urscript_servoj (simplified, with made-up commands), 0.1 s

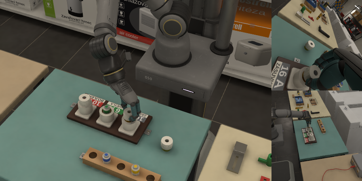R joints -101 -42 -98 112 -11 44 -61, 453 14 928, 0 0 -100, 47 88 0, 26, tips 12 19 105, 18 58 105, 4 57 105. Torso joints 499. Base. Camera 1153 365 1775, -65 -31 -69, -43 90 0
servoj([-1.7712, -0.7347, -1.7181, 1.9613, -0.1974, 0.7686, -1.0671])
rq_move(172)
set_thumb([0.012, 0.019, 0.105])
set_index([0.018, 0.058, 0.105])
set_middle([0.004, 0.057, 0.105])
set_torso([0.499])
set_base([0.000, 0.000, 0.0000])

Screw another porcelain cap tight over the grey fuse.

servoj([-1.5878, -0.3850, -1.6177, 2.1901, -0.0201, 0.3930, -0.6489])
rq_move(218)
set_thumb([0.015, 0.041, 0.098])
set_index([0.017, 0.044, 0.101])
set_middle([0.004, 0.049, 0.103])
set_base([0.000, 0.000, 0.0003])
